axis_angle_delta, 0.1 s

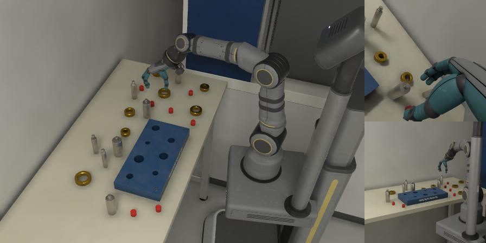R 468 -162 160, -1 0 -100, 100 -4 -1, 54, tips 13 4 105, 20 70 106, 5 72 105. Base. Camera 254 1010 1118, 7 -72 -69, -99 -12 2

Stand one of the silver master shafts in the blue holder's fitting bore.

position: 3.3 0.4 -3.2; rotation: -0.08 -0.24 -0.97 2.1; gripper: 4.6; thumb: 0.0 0.7 -0.1; index: 0.0 -0.3 0.0; middle: 0.0 -0.5 0.0
